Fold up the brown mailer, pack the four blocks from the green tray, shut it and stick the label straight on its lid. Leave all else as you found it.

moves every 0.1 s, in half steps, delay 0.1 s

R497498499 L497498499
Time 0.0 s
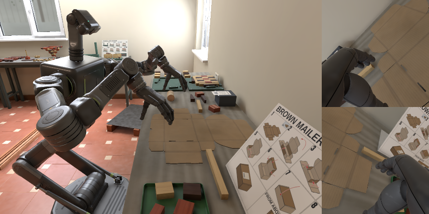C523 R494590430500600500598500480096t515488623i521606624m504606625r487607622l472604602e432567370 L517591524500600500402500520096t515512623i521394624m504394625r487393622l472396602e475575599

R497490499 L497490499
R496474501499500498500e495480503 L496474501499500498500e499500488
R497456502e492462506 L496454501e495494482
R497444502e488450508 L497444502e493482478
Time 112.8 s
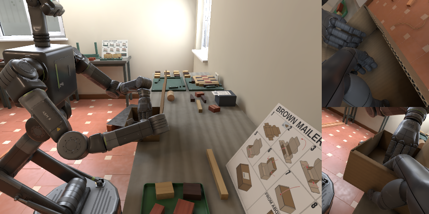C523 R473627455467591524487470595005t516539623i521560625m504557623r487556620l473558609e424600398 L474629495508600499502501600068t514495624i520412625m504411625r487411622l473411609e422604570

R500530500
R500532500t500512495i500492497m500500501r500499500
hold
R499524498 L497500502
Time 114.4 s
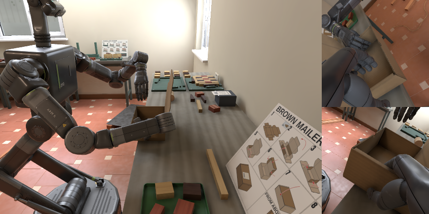C523 R481627455469592523486472595004t518540622i521561625m504558625r487556621l472558609e429596401 L469597522507600499502500600070t515496624i521411625m504411625r487411622l473411609e422592586

R542498498 L498490540
R538498499
R532498497
R522498497
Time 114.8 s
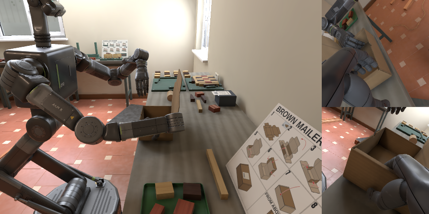C523 R490627455469592523487472595004t518540622i521561625m504558625r487556621l472558609e436590407 L469596530507600500502500600070t515496624i521411625m504411625r487411622l473411609e418589592

R509498499t500511496i500492498r500499500
L497498499
hold
Ri499490497m500498499r500498500
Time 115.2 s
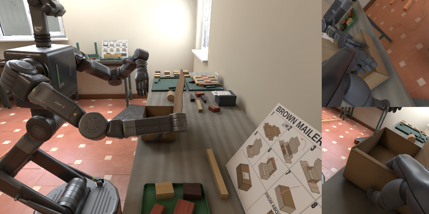C523 R492627455469592523487472595004t518540622i521561625m504558625r487555621l473558609e439587409 L469596530507600500502500600070t515496624i521411625m504411625r487411622l473411609e418589592

hold
hold
hold
R495496496 L498500497
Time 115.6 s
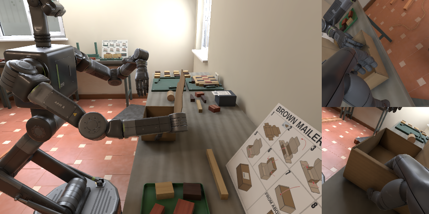C523 R492627455469592523487472595004t518540623i520560625m504558624r487554622l473558609e439587409 L469596530507600500502500600070t515496624i521411625m504411625r487411622l473411609e418589592

hold
hold
hold
R497498499t500509497i500494498r501500500
Rt500503500i500498500m500499500r501500500
